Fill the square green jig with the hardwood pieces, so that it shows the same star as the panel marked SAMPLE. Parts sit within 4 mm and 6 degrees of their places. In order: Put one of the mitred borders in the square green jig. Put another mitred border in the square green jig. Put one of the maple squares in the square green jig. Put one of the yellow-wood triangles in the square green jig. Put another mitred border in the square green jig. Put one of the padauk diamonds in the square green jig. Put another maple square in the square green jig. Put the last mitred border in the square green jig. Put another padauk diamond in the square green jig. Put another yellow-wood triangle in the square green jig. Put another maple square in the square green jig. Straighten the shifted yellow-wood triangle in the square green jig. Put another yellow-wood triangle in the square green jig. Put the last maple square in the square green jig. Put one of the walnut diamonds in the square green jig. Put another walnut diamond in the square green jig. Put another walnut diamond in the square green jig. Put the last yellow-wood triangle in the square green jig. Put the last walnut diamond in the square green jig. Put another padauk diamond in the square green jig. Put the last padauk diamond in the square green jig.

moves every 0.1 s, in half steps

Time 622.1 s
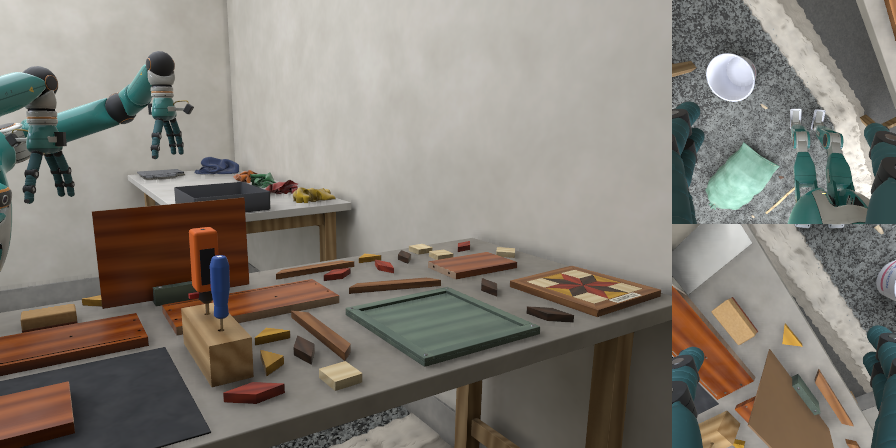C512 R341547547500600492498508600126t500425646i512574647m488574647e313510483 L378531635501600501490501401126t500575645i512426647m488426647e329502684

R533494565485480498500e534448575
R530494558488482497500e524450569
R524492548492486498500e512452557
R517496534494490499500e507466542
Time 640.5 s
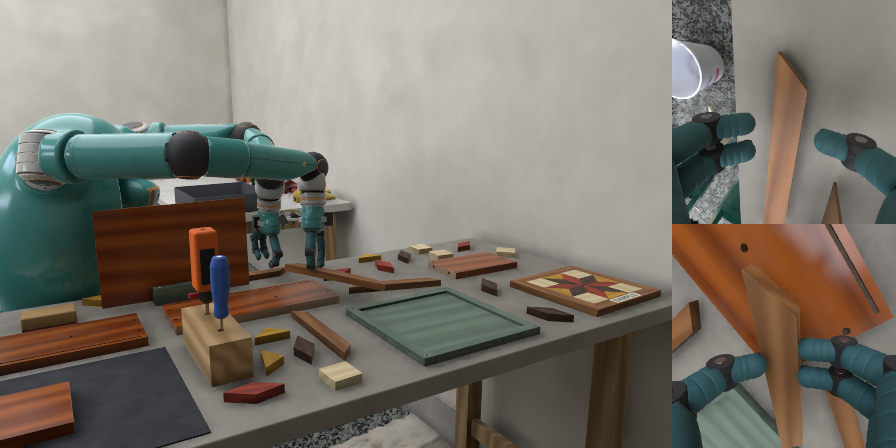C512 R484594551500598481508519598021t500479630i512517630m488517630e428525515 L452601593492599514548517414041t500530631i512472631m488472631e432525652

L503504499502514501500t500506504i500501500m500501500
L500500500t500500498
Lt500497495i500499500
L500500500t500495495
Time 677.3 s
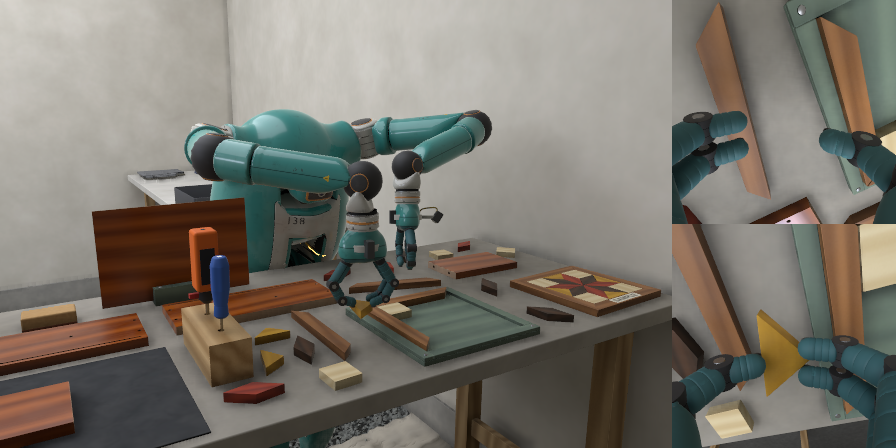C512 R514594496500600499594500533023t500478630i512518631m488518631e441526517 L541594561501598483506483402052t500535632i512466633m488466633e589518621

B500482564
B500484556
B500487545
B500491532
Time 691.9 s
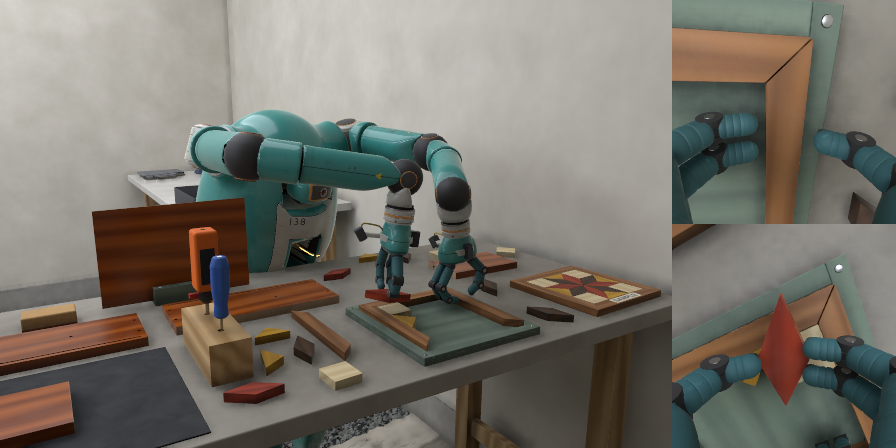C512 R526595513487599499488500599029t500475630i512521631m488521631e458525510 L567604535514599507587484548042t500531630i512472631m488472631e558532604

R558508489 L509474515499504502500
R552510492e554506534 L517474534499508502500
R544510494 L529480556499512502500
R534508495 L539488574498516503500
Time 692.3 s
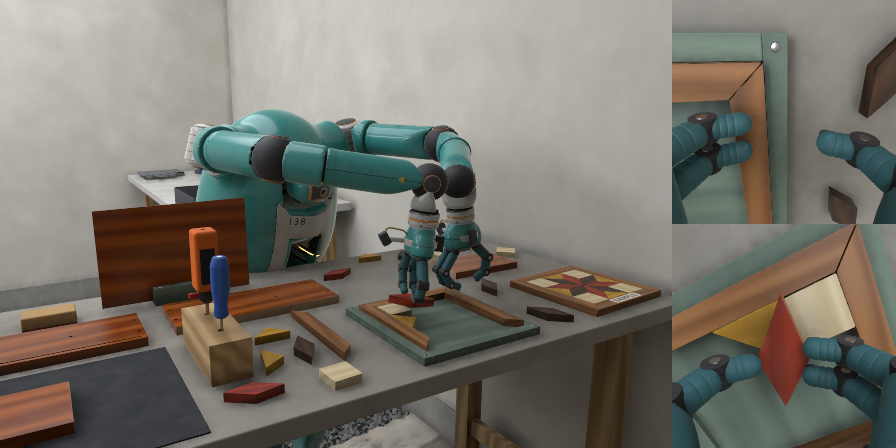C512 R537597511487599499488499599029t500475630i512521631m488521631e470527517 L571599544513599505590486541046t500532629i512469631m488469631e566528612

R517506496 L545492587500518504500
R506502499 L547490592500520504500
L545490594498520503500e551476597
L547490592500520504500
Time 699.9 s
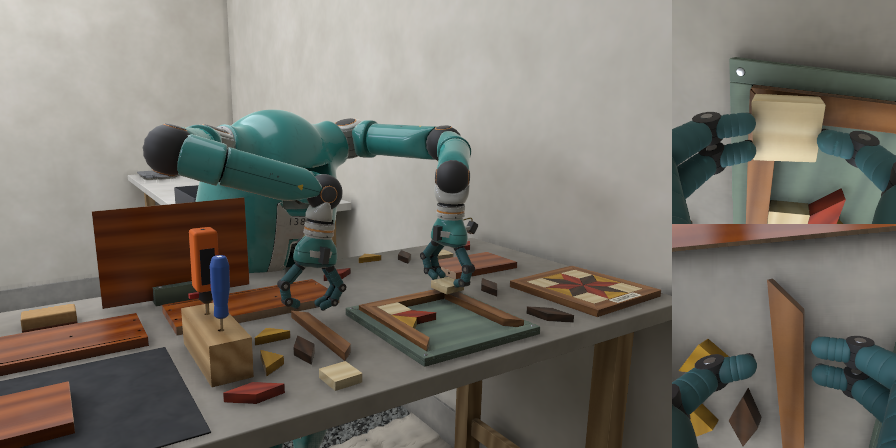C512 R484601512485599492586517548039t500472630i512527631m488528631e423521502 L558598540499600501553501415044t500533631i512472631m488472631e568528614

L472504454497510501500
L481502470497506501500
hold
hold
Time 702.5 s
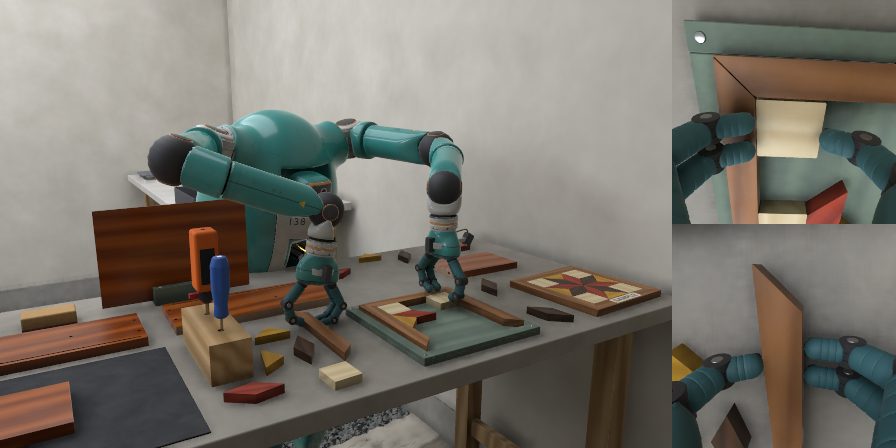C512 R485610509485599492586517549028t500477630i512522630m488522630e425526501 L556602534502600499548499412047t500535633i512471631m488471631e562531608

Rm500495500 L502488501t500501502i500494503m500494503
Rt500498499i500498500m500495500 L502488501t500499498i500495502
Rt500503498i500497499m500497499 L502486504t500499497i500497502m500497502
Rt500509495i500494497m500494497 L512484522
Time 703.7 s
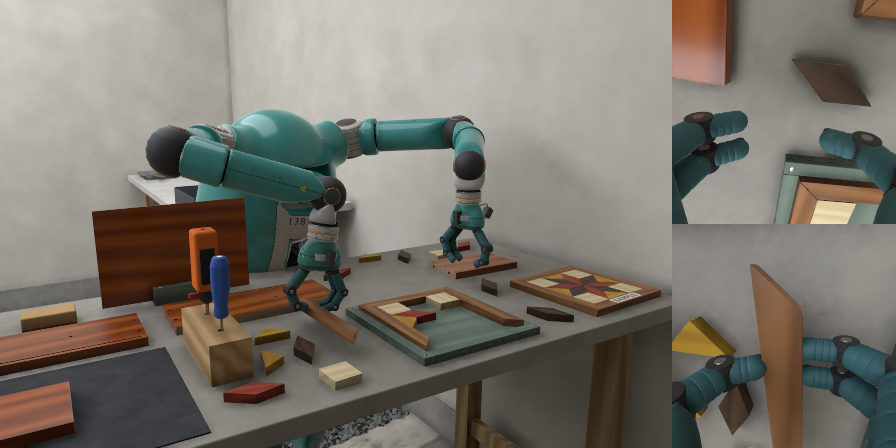C512 R487602507486599490581517556022t500479628i512519631m488519631e425522502 L577595572501600500556499417052t500535632i512466633m488466633e583522642

R533478454499458502500 L553498596502494501500e520488593
R543476442500448500500 L555492593502494501500e513484593
R545480434499440502500 L554498595502494501500e507488591
R551478428497436501500 L554498595500494500500e501486590
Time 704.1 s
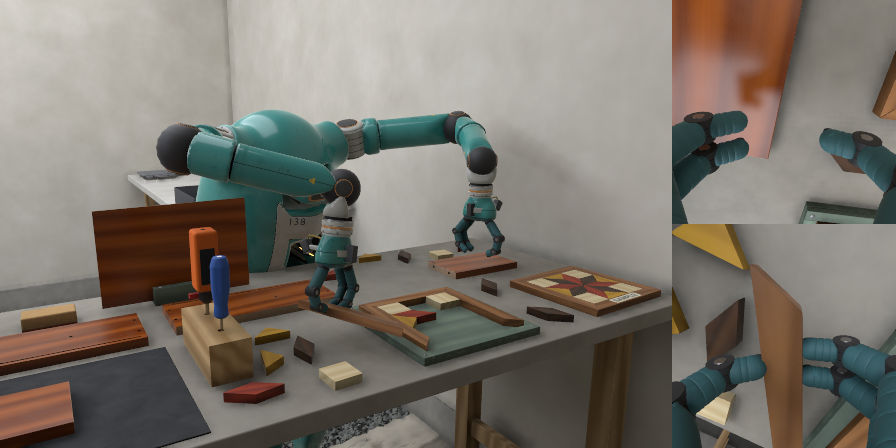C512 R497597493491598485551518584022t500479628i512519631m488519631e429521502 L589594593501600500560499420052t500535632i512466633m488466633e586519663

R552482427497434501500 L554498595500494500500e495486584
R551490426500434500500 L553502594502494501500e491490579
R552490427498434499500 L552498591502494501500e487486574
R549496432497438501500t500510497i500489494m500489494 L546500582502494501500
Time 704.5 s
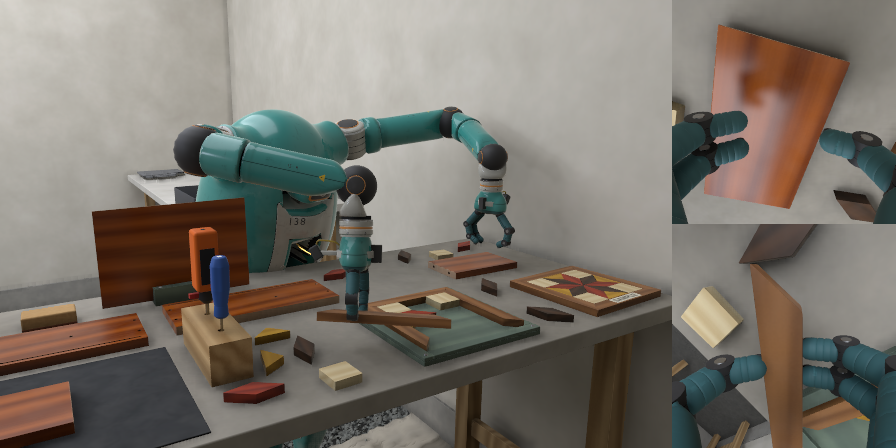C512 R507595479498598483511517598022t500479628i512519631m488519631e437522503 L599594611500600500563500422052t500535632i512466633m488466633e584516681

R542498439497446501500 L540500569500494500500
R535500451498456499500 L532498555
R525502464498466499500 L522500540500498500500
R513500480498482499500 L512500522
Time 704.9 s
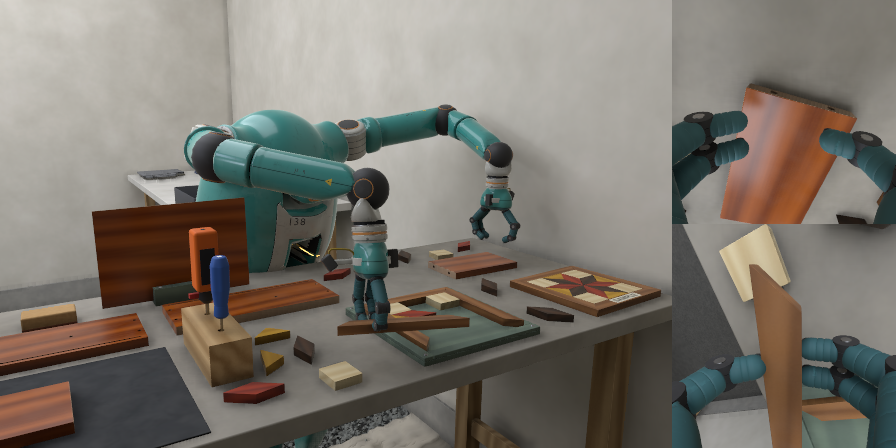C512 R516594467505598482476518595023t500479629i512518630m488518631e444525505 L606594624500600500565500424052t500535632i512466633m488466633e582514690

R504500493
hold
hold
B500500501
B498497510
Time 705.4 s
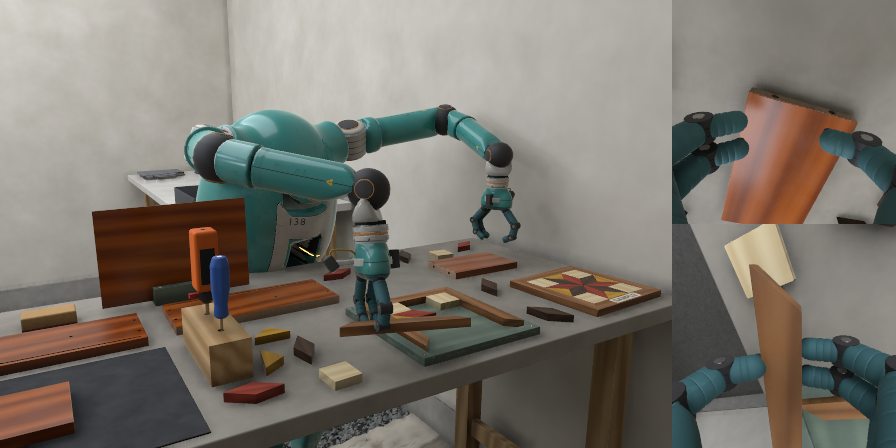C512 R516594467505598482476519595023t500479629i512518630m488518631e445525505 L606594624500600500565500424052t500535632i512466633m488466633e581514691

B495493527
B493488544
B491484556
B491483560
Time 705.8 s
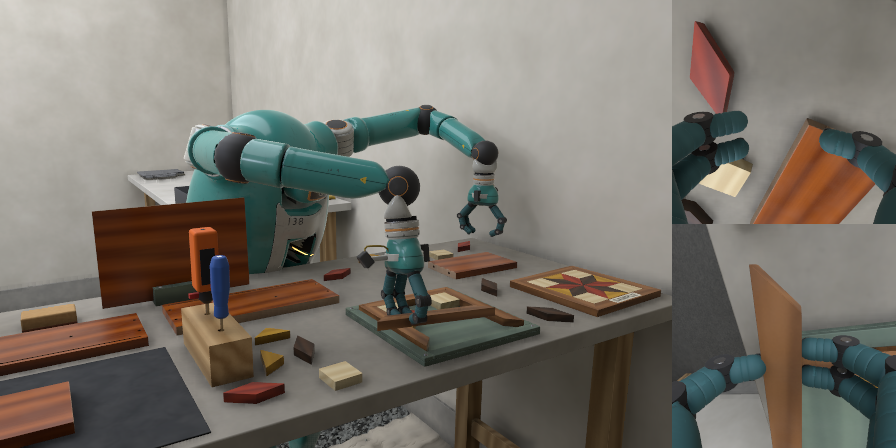C512 R531594474507598483464519591023t500479629i512518630m488518631e455525503 L601594641500600500574500433052t500535632i512466633m488466633e568514705

B491484555
B493488544
Rm500488493 B496493528
hold
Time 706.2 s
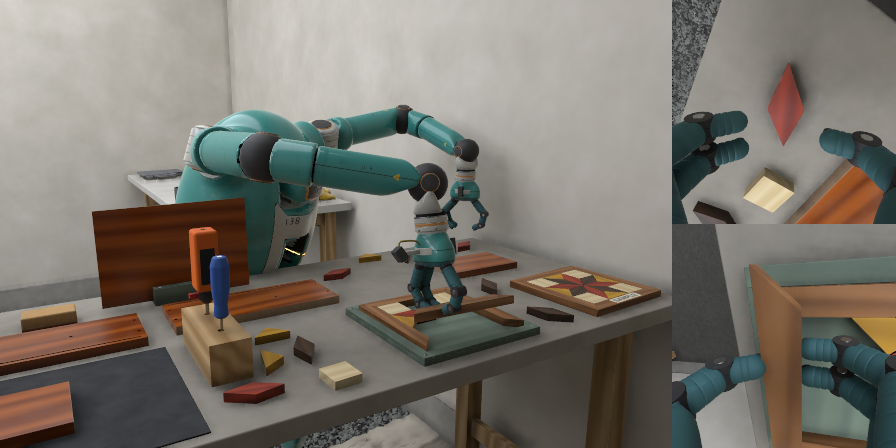C512 R546594484509598484452519586023t500479629i512518630m488518631e467525503 L592594660500600500583500444052t500535632i512466633m488466633e552514718

hold
hold
hold
hold
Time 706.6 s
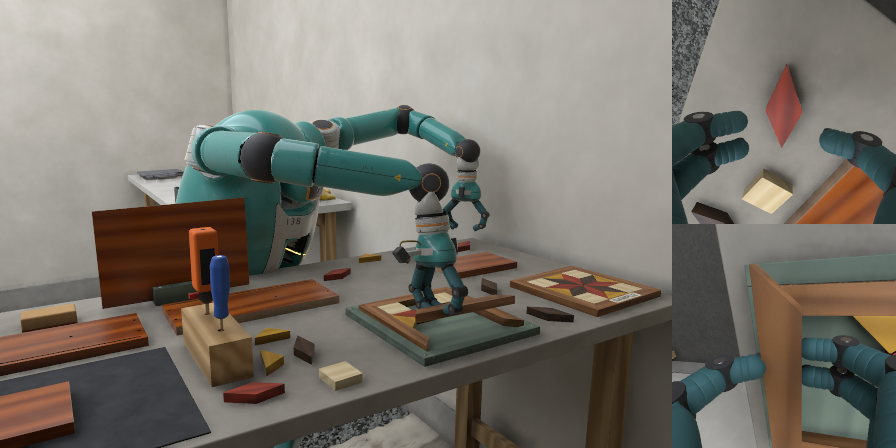C512 R546594484509598484452519586023t500479629i512518630m488518631e467525503 L593594660500600500582500443052t500535632i512466633m488466633e552514718

R508512498504500500500 L500518500t500497498i500501499m500501499
R517526496511500502500 L500538500t500495498i500503499m500503499
R520532498512498503500 L500546500t500497498i500503497m500503497
R518528497511498502500 L498542499t500497500i500503500m500503500
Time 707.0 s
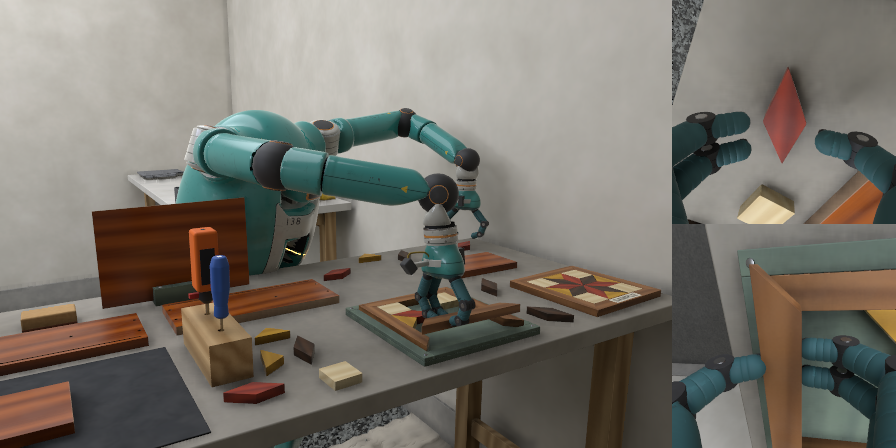C512 R549600484508599491451512586023t500479629i512518630m488518631e472529506 L593602659500600500582500443045t500531630i512469632m488469631e553517717

R515522498509500501500 L498534499t500493498i500506499m500506499
R511518497506500501500 L500528500500502500500t500500499i500501499m500501499
R506516499 L500516500
R502518501
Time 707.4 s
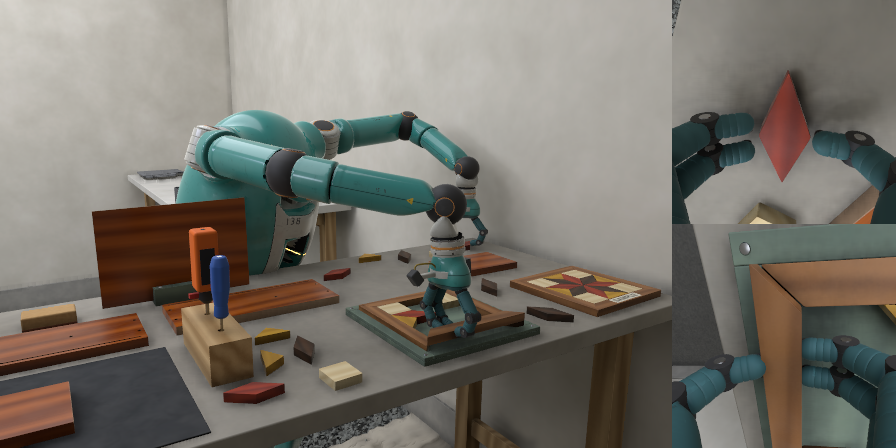C512 R551604483507600495451508587023t500479629i512518630m488518631e477534511 L593607659500600500582500443042t500530629i512471631m488471631e554519716

R498510503
R497504505
R498502503
R499504502
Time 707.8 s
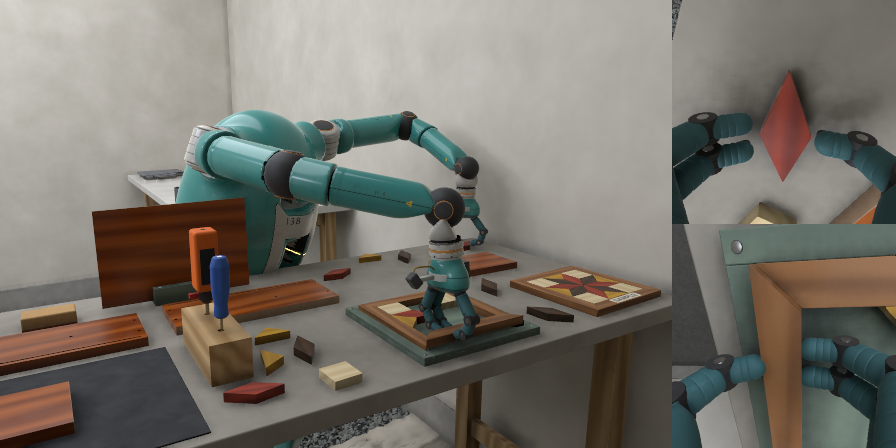C512 R551605484507600494451508587023t500479629i512518630m488518631e477534510 L593607659500600500582500443044t500531629i512470631m488470630e554519716

R498506499
R498506499
R500506500
R500506500
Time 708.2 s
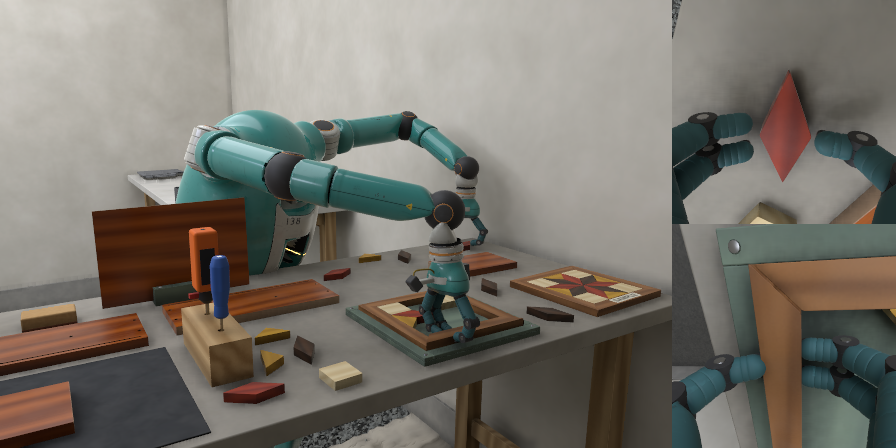C512 R551607484507600495451508587022t500479629i512518630m488518631e477535510 L593607659500600500582500443044t500531629i512470631m488470630e554519716

R501504498
hold
R499500497t500510497i500489494m500488492
hold
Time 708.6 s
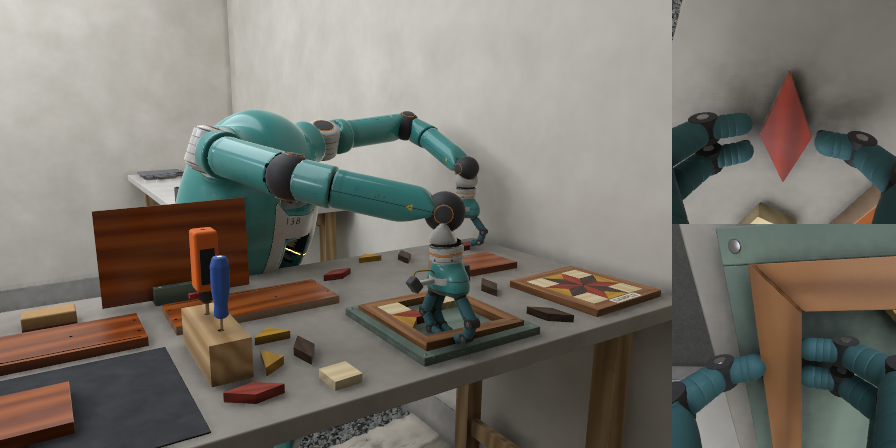C512 R551607484507600494451508587022t500478629i512518630m488518630e477535511 L593607659500600500582500443044t500531629i512470631m488470630e554519716

hold
R501502498
hold
hold
hold
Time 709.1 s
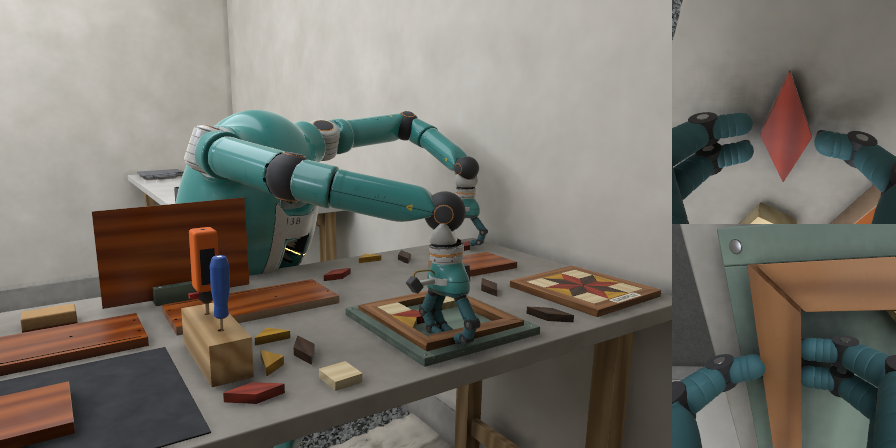C512 R551607484507600494451508587023t500478629i512518630m488518630e477535511 L593607659500600500582500443044t500531629i512470631m488470630e554519716

hold
L501500498
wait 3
R500500500t500505499i500494498m500494497 Lt500494500i500505500m500505500
Rt500501500i500499500m500499500
R501498498t500499500i500501500m500501500 Li500505500m500505500
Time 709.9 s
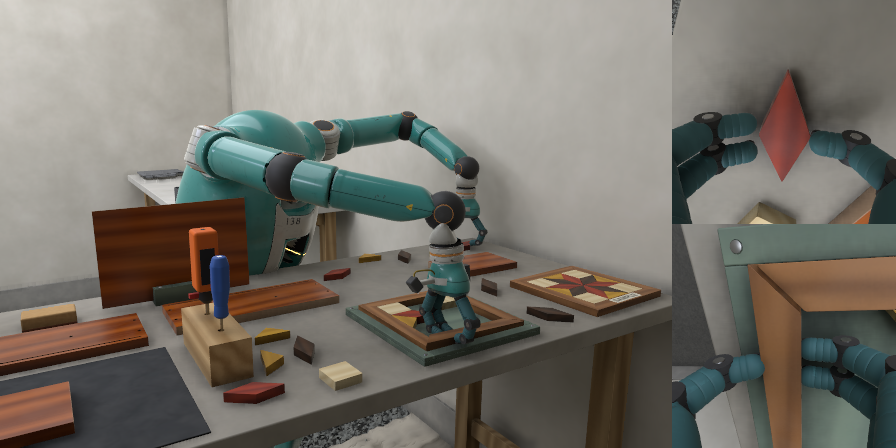C512 R551607484507600494451508587024t500478630i512519630m488519631e477535511 L593607659500600500582500443035t500526629i512474631m488474630e554519716

Rt500497500i500503500m500503500 Li500505500m500505500
R500496500t500496500i500504500m500504500 Lt500498500i500505500m500505500
R500492500t500493500i500508500m500508500 Li500505500m500505500
R500486500t500495500 Lt500498500i500505500m500505500
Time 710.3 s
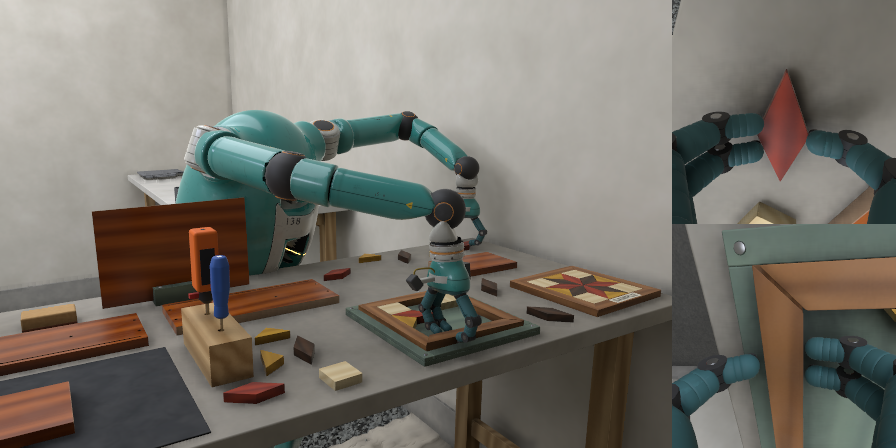C512 R551605483507600494451508587035t500472630i512524631m488524631e477535511 L593607659500600500582500443030t500525630i512478631m488478631e554519716

R501480503t500497500 Lt500499499i500502499m500502499
R497472512 Lt500494496i500505497m500505497
R495470527 Lt500489494i500508495m500508495
R489478552 Lt500487494i500509496m500509496
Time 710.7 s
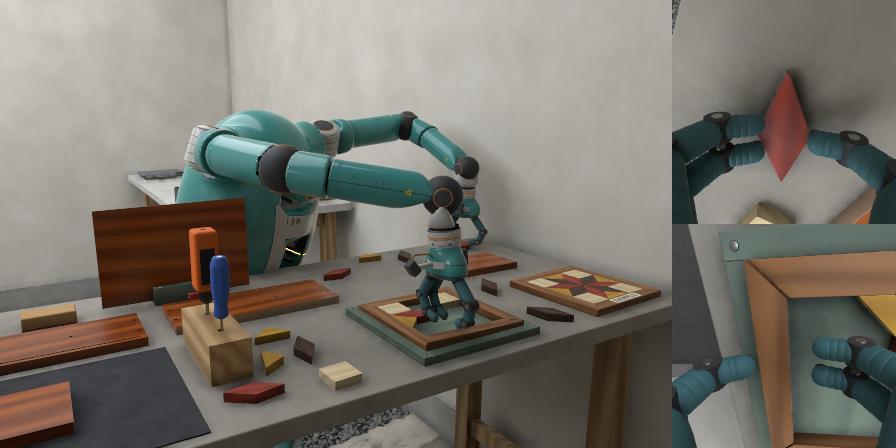C512 R550600488507600494451509587040t500471629i512528631m488528631e475531508 L593607659500600500582500443030t500525629i512479630m488479630e554519716

R484488575502502501500e473476479 L500498500t500486494i500511496m500511496
R480494589 L500488500
R478494597503502502500 L501476498i500512495
R477494601503502502500 L497464486m500512495
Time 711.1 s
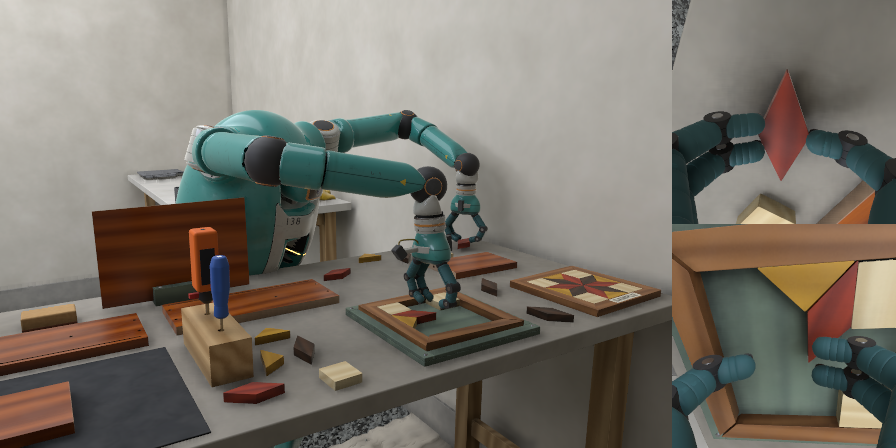C512 R545598508506600495452507588040t500471630i512528631m488528631e469527504 L593603659500600500582500443029t500525630i512479631m488478631e553518716

R477492601502502501500 L494460468501502498500
R479492600502502501500 L487470441503506499500
R479494600503504502500e512488507 L481484413503510499500
R479498602 L478488399504512498500e534504429
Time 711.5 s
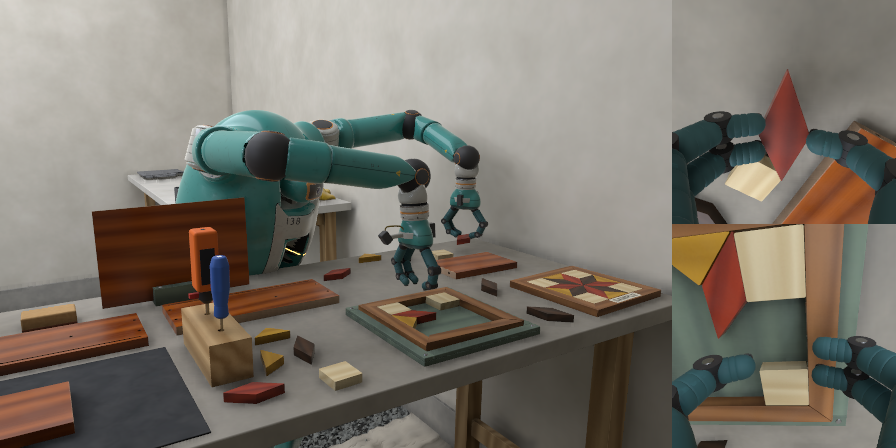C512 R540596531505600496454506589040t500471630i512528631m488528631e469525504 L589598644501600502579500438029t500525630i512479631m488479631e557518710

R479496602 L475488395505512496500
R477498601503502502500 L475488395504510498500
R477500601 L475492395504510498500
R479498602502502501500 L476492394502512497500
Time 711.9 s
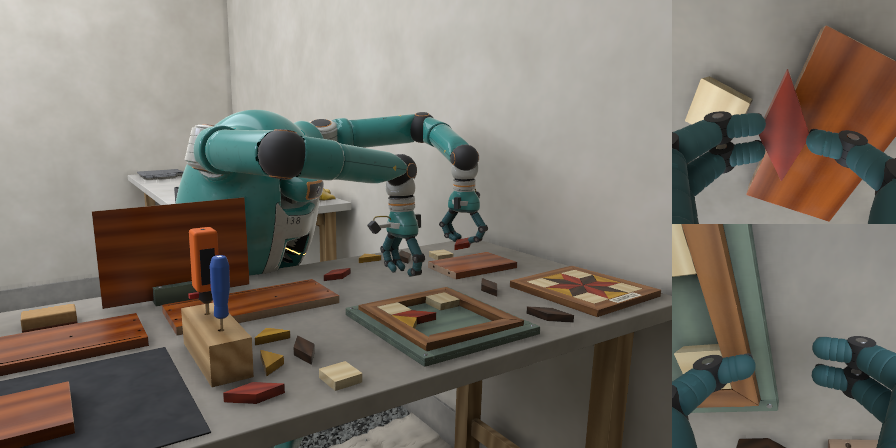C512 R535596553504600497455505589040t500471630i512528631m488528631e475524508 L584595621504600505573501432029t500525630i512479631m488479631e564520691

R477500601502502501500 L475494395502512497500
R477504601501502503500 L475496395502512497500
R477504601501502503500e546502543 L474498394502512497500
R477506601503502502500e544502546 L475498395502510497500e494502395
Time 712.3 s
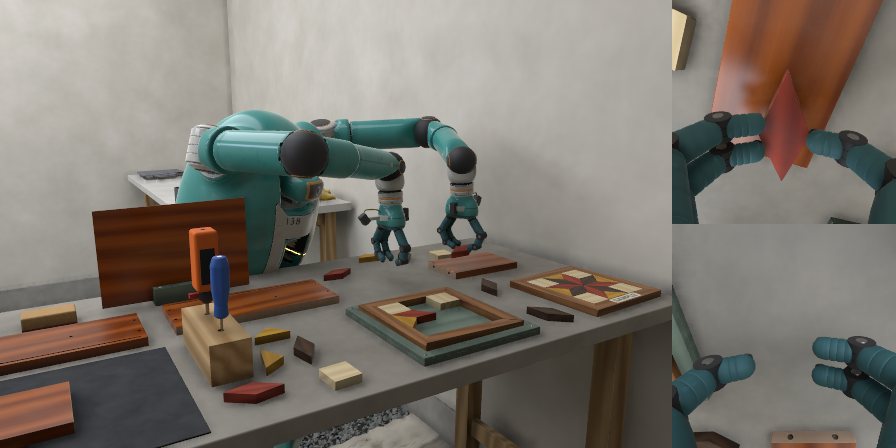C512 R530596573503600497457504590040t500471630i512528631m488528631e484525517 L579594601506600506567500426029t500525630i512479631m488479631e566523670

R477506601503504502500 L477500401503510495500
R477506601 L479498412503510495500
R477510601502502501500 L481504427504508498500
R477510601502502501500 L487500441501506498500
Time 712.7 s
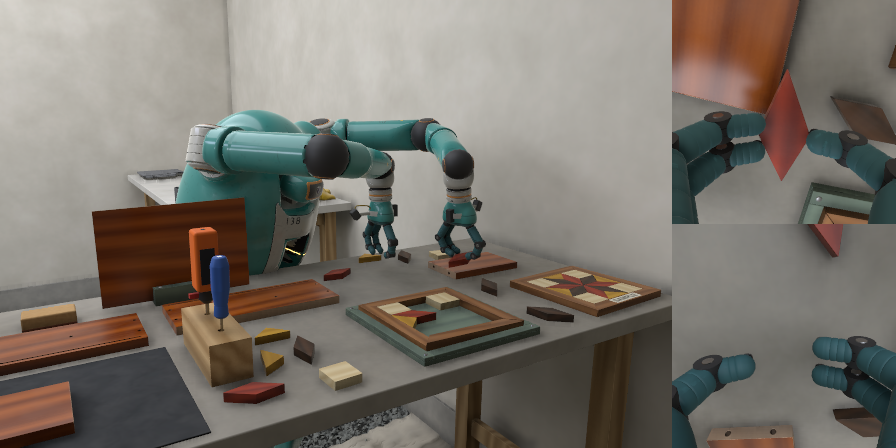C512 R525598598501600498459502591040t500471630i512528631m488528631e494528529 L575594580510599509562501421029t500525630i512479631m488479631e562524649

R479510600502502501500 L490500456498504499500
R478510597502502501500 L493500477498504499500
R477508594503502499500e530506573
R482506583503502499500
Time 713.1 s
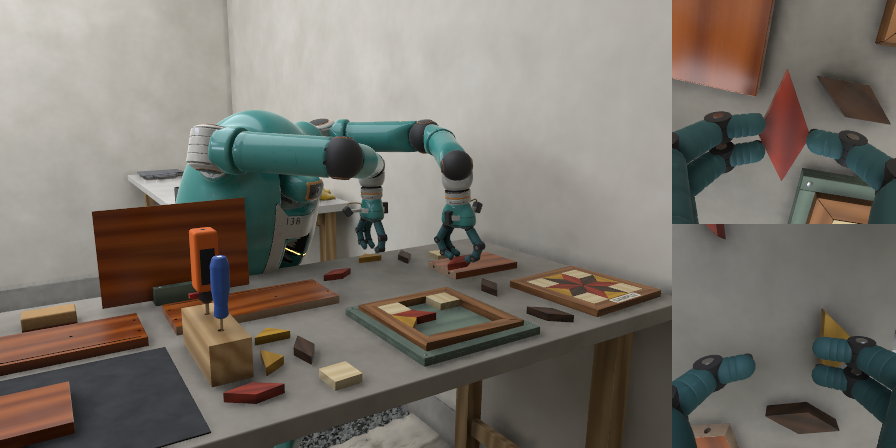C512 R520600619501600499460501592040t500471630i512528631m488528631e502530546 L574594575510599508560500420029t500525630i512479631m488479631e560524643

R484506568502502501500
R488504554 L501498498
R490504539
R495502520 Lt500486492i500511495m500511495
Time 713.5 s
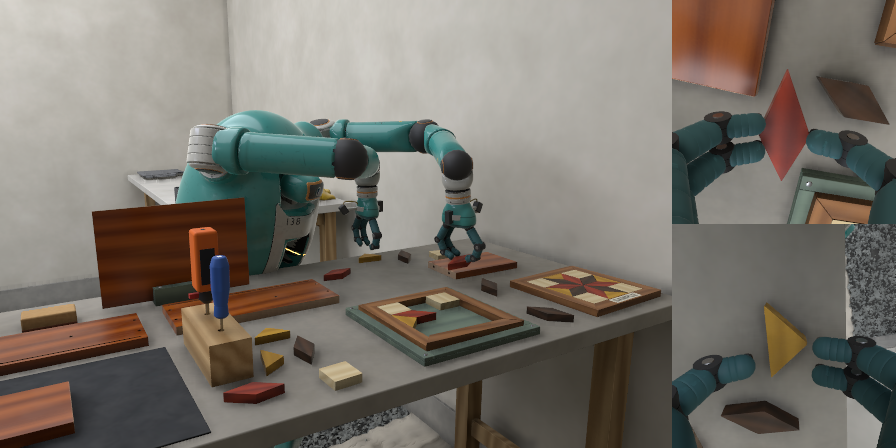C512 R517601629500600499461501592040t500471630i512528631m488528631e505532557 L574594575510599508560500420029t500525630i512479631m488479631e560524643

R499502506
hold
R500500500
R500502500
R499514497
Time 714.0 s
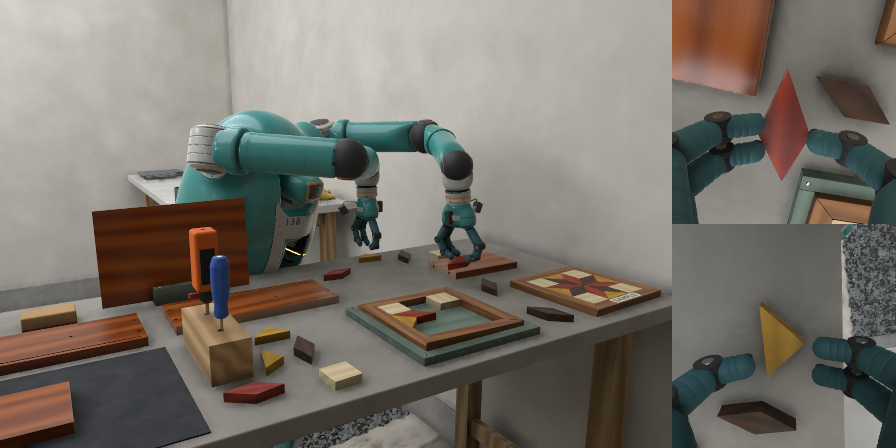C512 R517602630500600500461500592040t500471630i512528631m488528631e505532557 L574594575510599508560500420029t500525630i512479631m488479631e560524643

R500528496
R502530497
R501526498
hold
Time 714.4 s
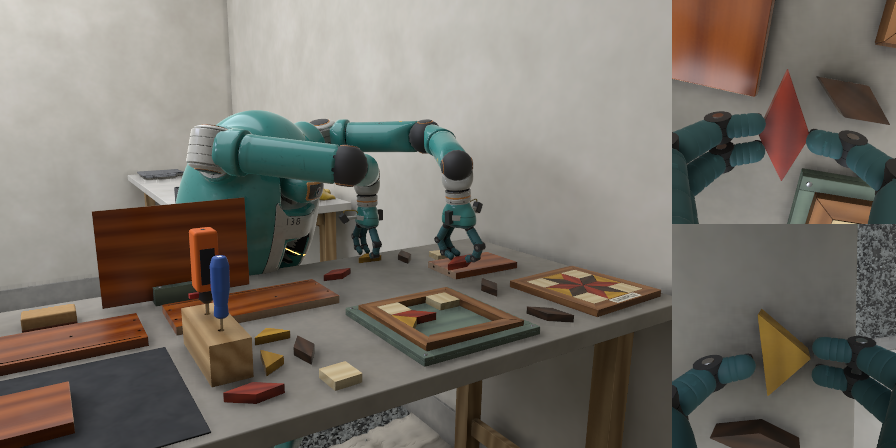C512 R517608629500600500461500592040t500471630i512528631m488528631e504535557 L574594575510599508560500420029t500525630i512479631m488479631e560524643

R500504500
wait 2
Rt500507500i500495500m500495500
hold
Ri500495500m500495500
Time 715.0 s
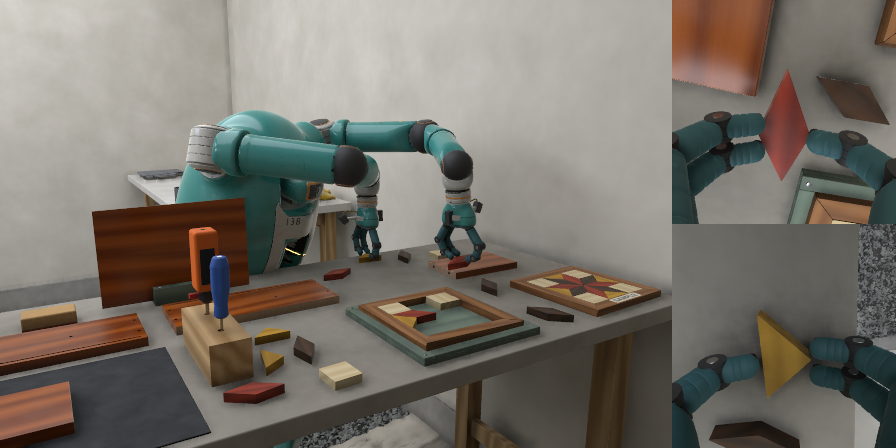C512 R517608629500600500461500592033t500475630i512525631m488525631e504536557 L574594575510599508560500420029t500525630i512479631m488479631e560524643

Ri500495500m500495500
Ri500495500m500495500
Rt500501500i500495500m500495500
Rt500502500i500495500m500495500
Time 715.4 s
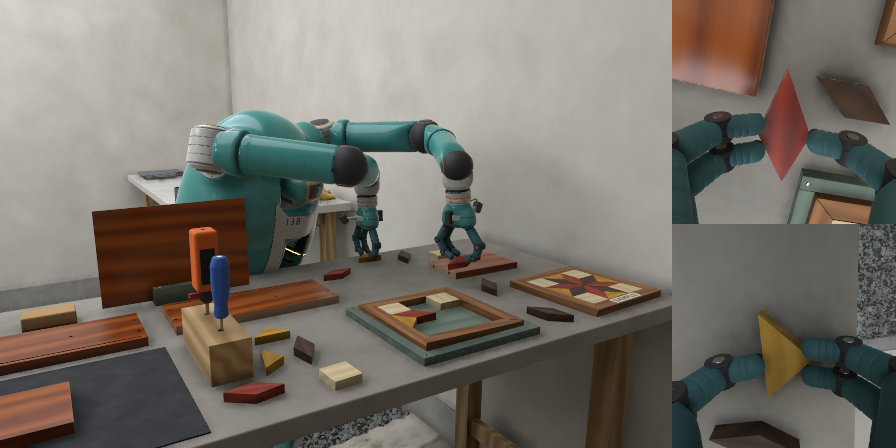C512 R517608629500600500461500592025t500478630i512520630m488520631e504536557 L574594575510599508560500420029t500525630i512479631m488479631e560524643

Rt500503500i500495500m500495500
Rt500501499i500498499m500498499
Rt500506496i500495497m500495497
Rt500511494i500491495m500491495
Rt500512493i500490495m500490494
R500494500t500514493i500489495m500488494
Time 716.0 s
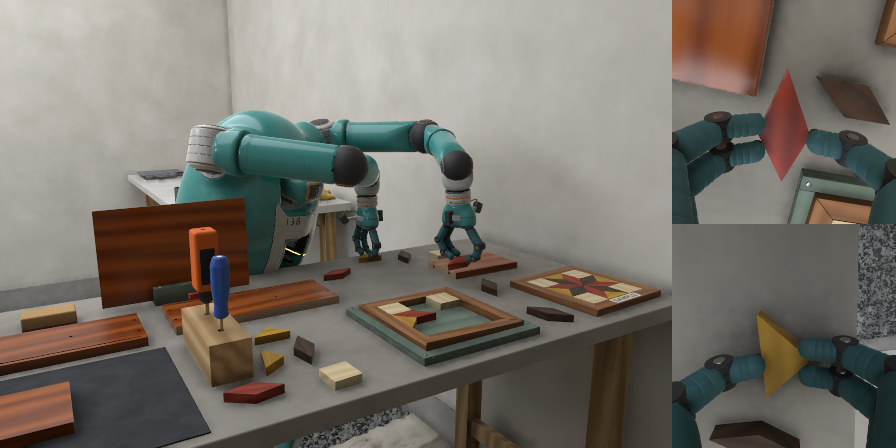C512 R517608629500600500461500592023t500478629i512518631m488518631e504536557 L574594575510599508560500420029t500525630i512479631m488479631e560524643

R500486500
R500474496
R499462486
R500464462
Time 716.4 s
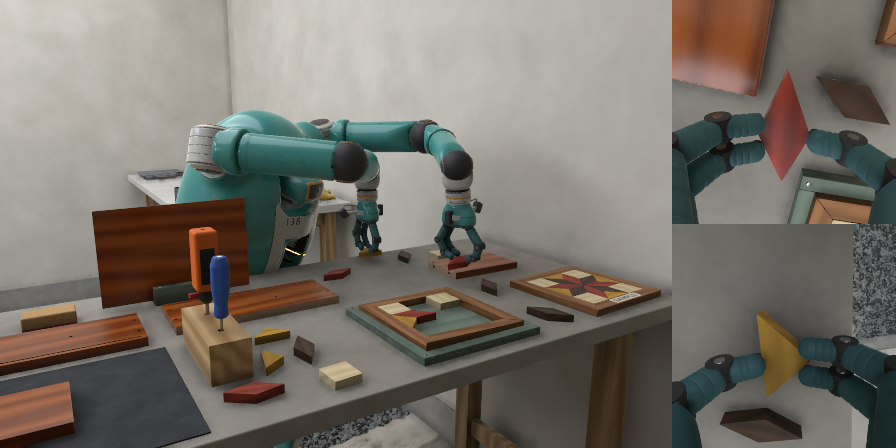C512 R518602628501600500461500592023t500478630i512518631m488518631e504533555 L574594575510599508560500420029t500525630i512479631m488479631e560524643

R499478429500498500500
R498490407
R499492396501498503500e463484407
R499492391499496502500
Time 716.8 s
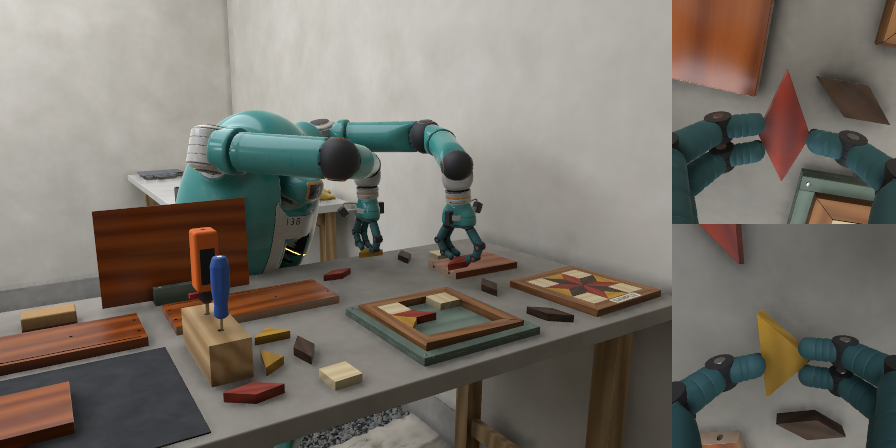C512 R517599609500600500460500592023t500478630i512518631m488518631e499529538 L574594575510599508560500420029t500525630i512479631m488479631e560524643

R499492391
R499492391
R499492391500498500500
R498492393
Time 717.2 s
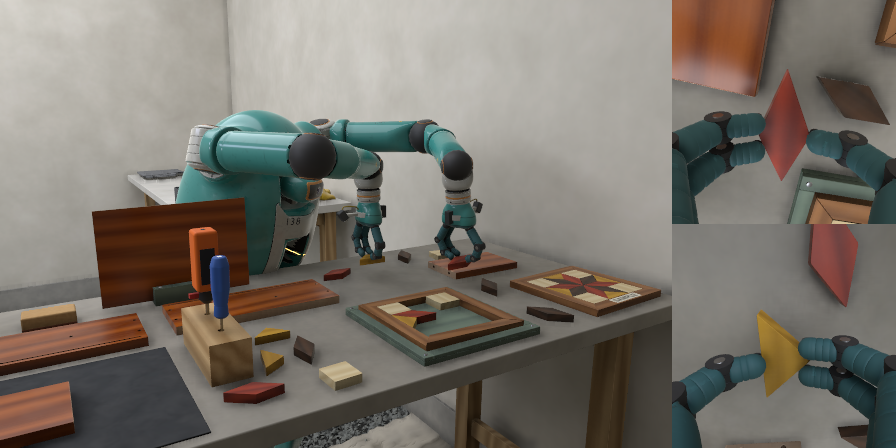C512 R517597585501600500458500591023t500478630i512518631m488518631e486526518 L574594575510599508560500420029t500525630i512479631m488479631e560524643

R497494390499498502500
R497494390
R499494391497498501500e428480446
R499494391e430480454
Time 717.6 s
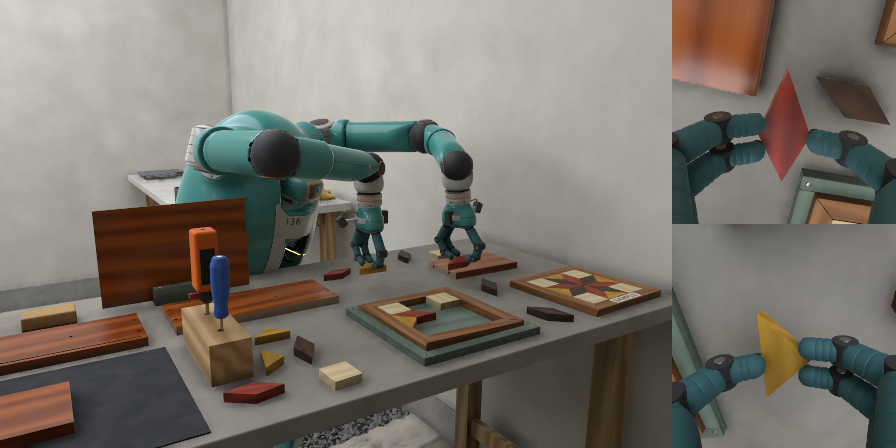C512 R516596561501600500457500590023t500478630i512518631m488518631e470524504 L574594575510599508560500420029t500525630i512479631m488479631e560524643

R499494391498498499500e430486461
R497496390500498500500e433490468 Lt500485491i500511496m500511496
R498496388499498502500e439490474
R497500390499498502500e447494479
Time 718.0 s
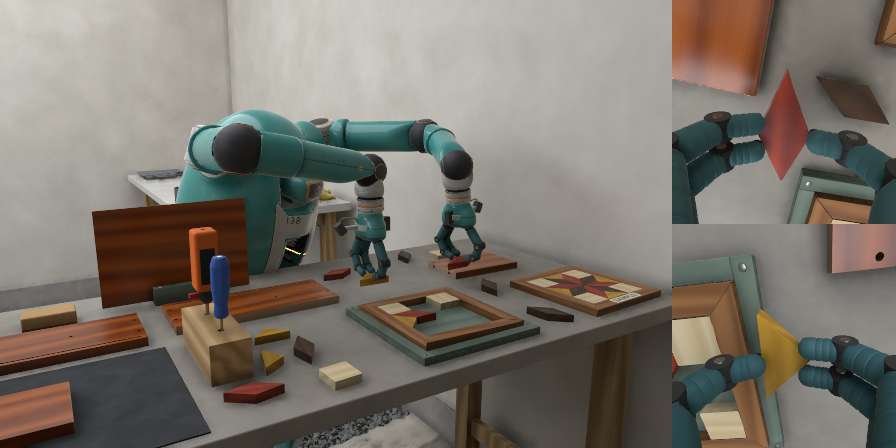C512 R516595537501600500455500590023t500478630i512518631m488518631e455521497 L574594575510599508560500420029t500524630i512478632m488478632e560524643

R499498391498498499500e452494482
R499498391498498499500e459498486
R497498390e464498490
R496498392498496499500e471496494
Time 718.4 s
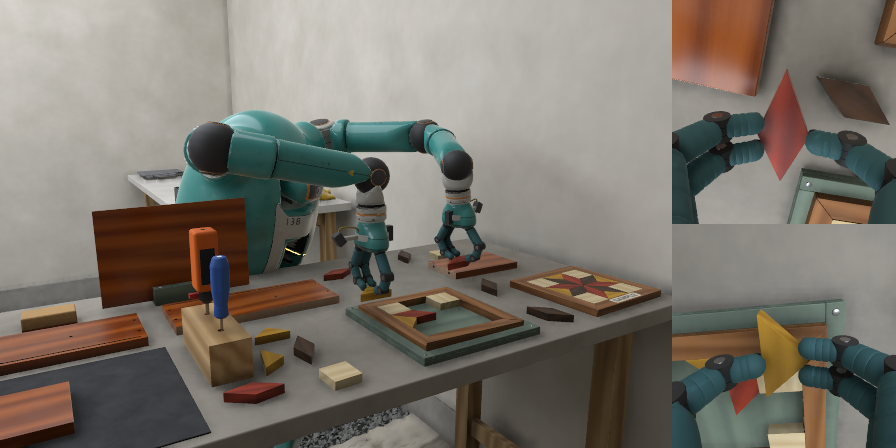C512 R516594512501600500454501589023t500478630i512518631m488518631e445520494 L574594575510599508560500420029t500524629i512478632m488478632e560524643

R496500392
R498498393 L500500500
R496502396499498502500
R499500403
